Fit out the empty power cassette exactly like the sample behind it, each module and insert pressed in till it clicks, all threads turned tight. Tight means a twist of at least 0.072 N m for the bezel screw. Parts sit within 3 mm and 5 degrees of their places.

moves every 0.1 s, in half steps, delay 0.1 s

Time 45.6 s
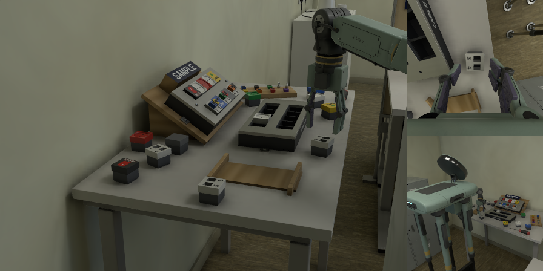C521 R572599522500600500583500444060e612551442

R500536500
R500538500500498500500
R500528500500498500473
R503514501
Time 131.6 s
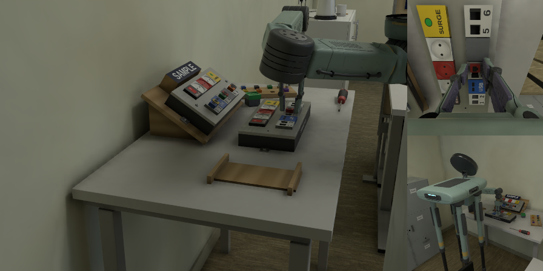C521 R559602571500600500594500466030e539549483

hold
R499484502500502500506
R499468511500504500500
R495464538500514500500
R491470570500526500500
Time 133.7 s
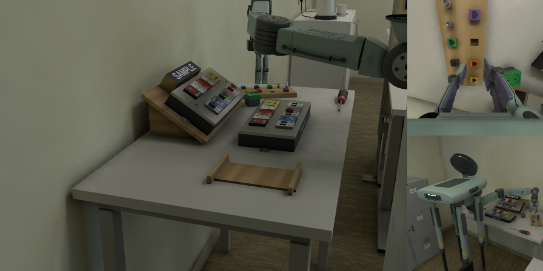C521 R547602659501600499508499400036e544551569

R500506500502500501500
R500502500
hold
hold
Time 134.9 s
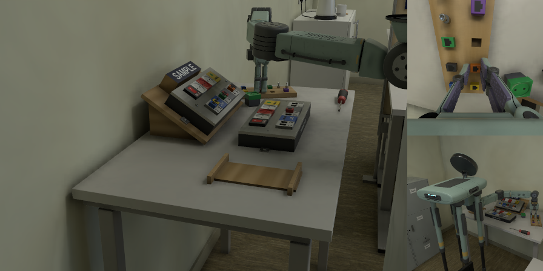C521 R547610659500600500510500401021e543555569

hold
hold
hold
R500480500
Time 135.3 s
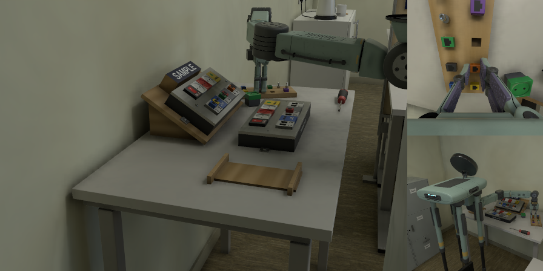C521 R547610659500600500510500401020e543555569

R501462496500498500500
R506454476500490500500
R512460451500478500500
R521462420500464500500
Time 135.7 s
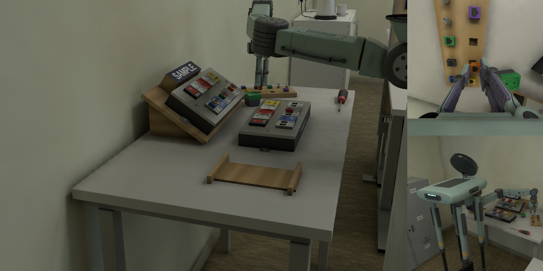C521 R548603656500600500515500401020e542551567

R526464394499452498500
R531466378499446498500e462484392
R532470374498442499500e471486394
R532476376497442497500e479484396
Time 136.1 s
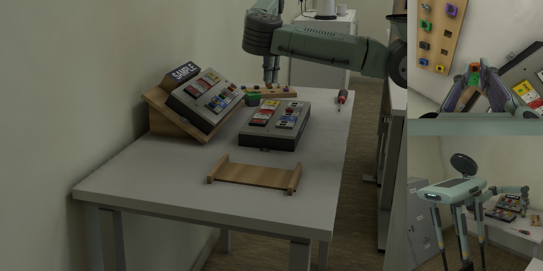C521 R553595634499600502548502412020e534547548

R532480374497442497500e485486392
R532484374498444499500
R532488376498444499500
R529496389497450497500
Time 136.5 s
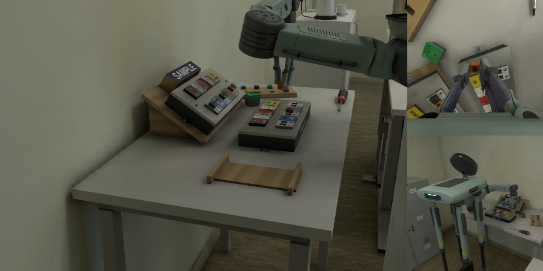C521 R560591607499600501579502439020e531544525

R524502403497456497500
R517508431498468499500
R512512458498480499500
R505514480499490498500
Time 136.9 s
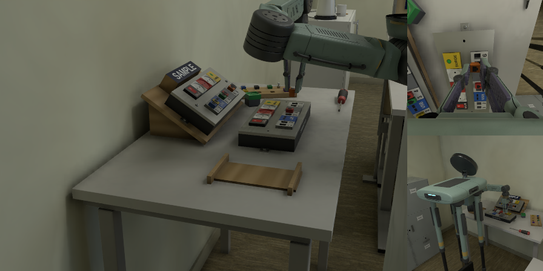C521 R565592589499600501593501464020e533542506

R502514491499496498500
R499510498
R500506500
hold
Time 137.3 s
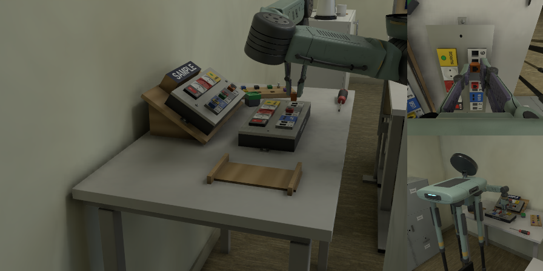C521 R565594587501600500594500467020e533543503

hold
hold
R500512500
R501524502501500502500
R501534502
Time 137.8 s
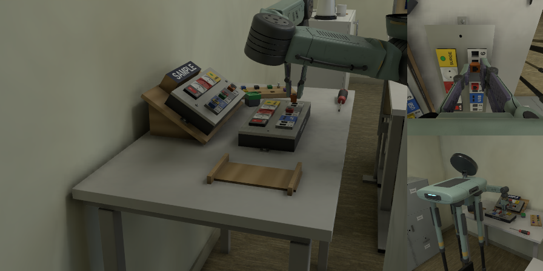C521 R565596587500600500594500467020e533543503

R500534500
R500532500
R500526500
R500522500
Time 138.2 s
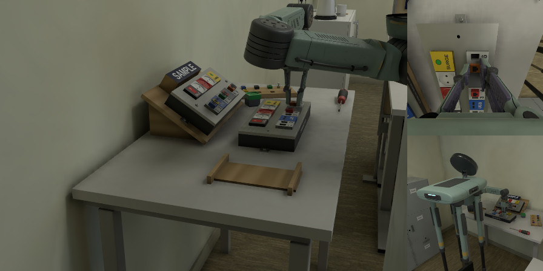C521 R565601588499600500594501467020e532546503

hold
hold
R500510500
R500498500
R500496500
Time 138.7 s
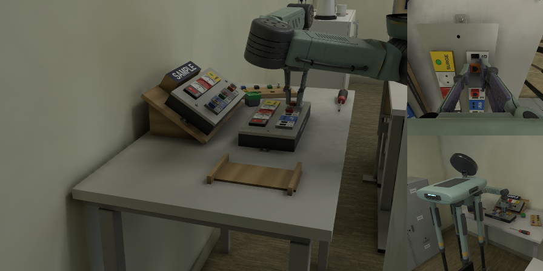C521 R565601588499600500594501466020e532546503

hold
hold
R500498500499500498510
R500500500
hold
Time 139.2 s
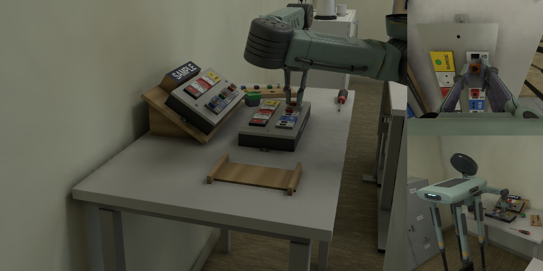C521 R565601588500600500594500466022e532546503

hold
hold
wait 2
R499482502500500500506
R495466512501504502500
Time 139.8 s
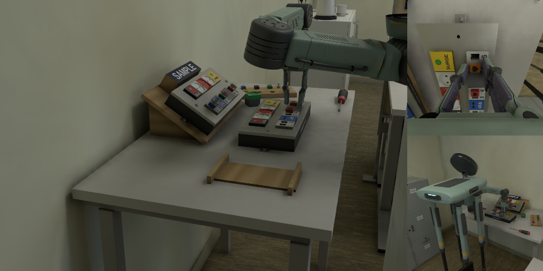C521 R565601588500600500594500466030e532546503

R483464537501518502500
R471472565500532500500
R461482591500542500500e489510584
R455490607500548500500
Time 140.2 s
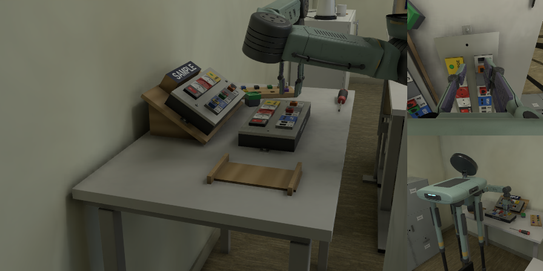C521 R562595595500600500589500455036e532543510

R451498614500552500500
R449502614501554502500
R450506612501554502500
R451510616502554501500
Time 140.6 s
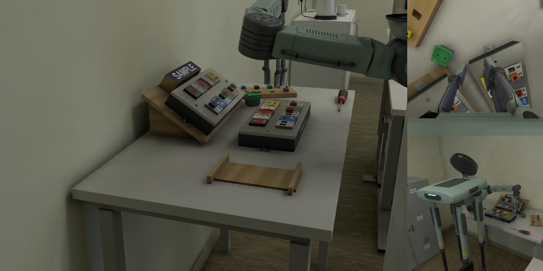C521 R551593618501600499567499426036e531546531

R450516616502554501500
R450518612502552501500
R453522607503550503500
R460528593503544503500
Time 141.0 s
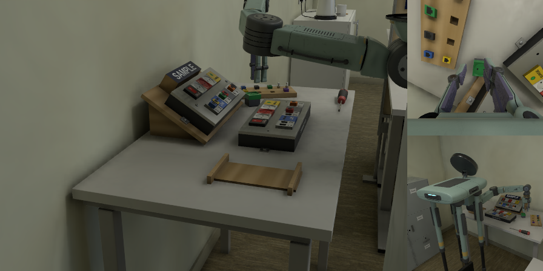C521 R541596642501600499534499406036e536548554

R471530565502530501500
R481526540502518501500
R490520519503510503500
R496514507
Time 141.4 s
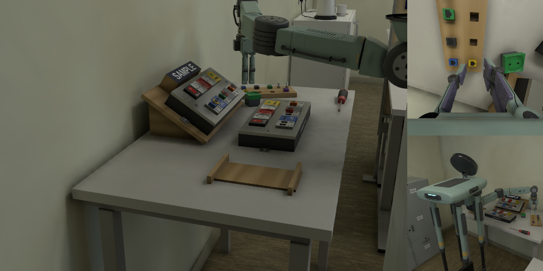C521 R535601657501600499511499401036e543551568

hold
hold
hold
R500516500500500500500
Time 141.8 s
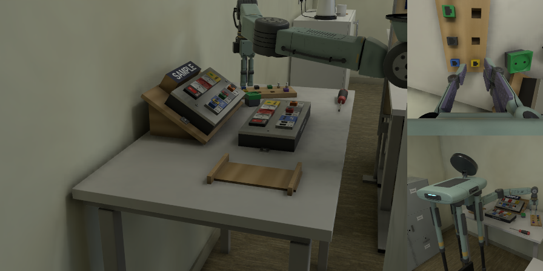C521 R534603658500600500509500400036e543552568

R500532500
R500536500
R500524500500498500473
R500512500500500500500
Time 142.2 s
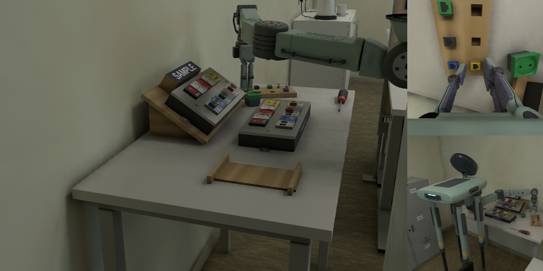C521 R534608658500600500509500400036e542554568

R500506500500502500500
hold
R500500500
hold
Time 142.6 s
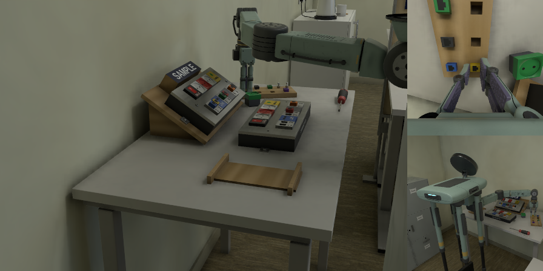C521 R534610658500600500508500400021e542555568

hold
R500480500
R501460496
R504452474500492500500
